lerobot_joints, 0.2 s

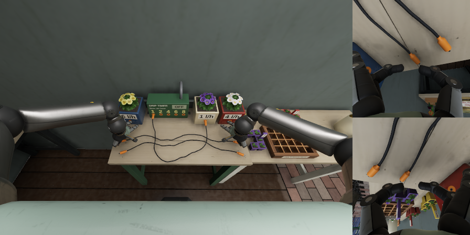R joints 48 52 -73 97 -73 -45 99, 500 -349 885, 21 -24 -95, 88 46 8, 28, tips 0 -24 129, 23 102 129, 0 22 130, -23 103 129. L joints 71 46 -106 98 -65 -35 113, 502 314 883, 21 24 -95, -87 49 -7, 28, tips 0 24 129, 23 -103 129, 0 -22 131, -23 -103 129. Torso joints 892. Base. Head 0 54. Camera 128 0 1609, 58 0 -81, 0 -100 0
{"right_j1.pos": 48.2, "right_j2.pos": 52.0, "right_j3.pos": -73.0, "right_j4.pos": 96.9, "right_j5.pos": -72.8, "right_j6.pos": -44.7, "right_j7.pos": 99.3, "right_grip.pos": 22, "right_thumb_x.pos": 0.0, "right_thumb_y.pos": -23.8, "right_thumb_z.pos": 128.5, "right_index_x.pos": 23.0, "right_index_y.pos": 102.1, "right_index_z.pos": 129.1, "right_middle_x.pos": 0.0, "right_middle_y.pos": 21.8, "right_middle_z.pos": 130.2, "right_ring_x.pos": -23.0, "right_ring_y.pos": 102.7, "right_ring_z.pos": 128.9, "left_j1.pos": 71.3, "left_j2.pos": 46.1, "left_j3.pos": -106.0, "left_j4.pos": 98.2, "left_j5.pos": -65.3, "left_j6.pos": -35.0, "left_j7.pos": 112.7, "left_grip.pos": 23, "left_thumb_x.pos": 0.0, "left_thumb_y.pos": 24.0, "left_thumb_z.pos": 128.9, "left_index_x.pos": 23.0, "left_index_y.pos": -102.5, "left_index_z.pos": 129.3, "left_middle_x.pos": 0.0, "left_middle_y.pos": -22.2, "left_middle_z.pos": 130.7, "left_ring_x.pos": -23.0, "left_ring_y.pos": -102.8, "left_ring_z.pos": 129.1, "t1.pos": 892.3, "forward.pos": 0.0, "left.pos": 0.0, "turn_left.pos": 0.0, "pan.pos": 0.1, "tilt.pos": 54.0}

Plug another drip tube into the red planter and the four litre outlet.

{"right_j1.pos": 50.8, "right_j2.pos": 49.2, "right_j3.pos": -75.4, "right_j4.pos": 93.7, "right_j5.pos": -77.3, "right_j6.pos": -44.0, "right_j7.pos": 111.1, "right_grip.pos": 22, "right_thumb_x.pos": 0.0, "right_thumb_y.pos": -23.1, "right_thumb_z.pos": 129.0, "right_index_x.pos": 23.0, "right_index_y.pos": 101.6, "right_index_z.pos": 129.6, "right_middle_x.pos": 0.0, "right_middle_y.pos": 21.7, "right_middle_z.pos": 130.3, "right_ring_x.pos": -23.0, "right_ring_y.pos": 102.1, "right_ring_z.pos": 129.2, "left_j1.pos": 71.9, "left_j2.pos": 43.1, "left_j3.pos": -106.7, "left_j4.pos": 95.0, "left_j5.pos": -69.3, "left_j6.pos": -32.8, "left_j7.pos": 124.1, "left_grip.pos": 23, "left_thumb_x.pos": 0.0, "left_thumb_y.pos": 23.9, "left_thumb_z.pos": 129.0, "left_index_x.pos": 23.0, "left_index_y.pos": -102.6, "left_index_z.pos": 129.5, "left_middle_x.pos": 0.0, "left_middle_y.pos": -22.9, "left_middle_z.pos": 130.5, "left_ring_x.pos": -23.0, "left_ring_y.pos": -102.8, "left_ring_z.pos": 129.2, "t1.pos": 892.2, "forward.pos": -0.1, "left.pos": 0.0, "turn_left.pos": 0.0, "pan.pos": 0.0, "tilt.pos": 54.0}
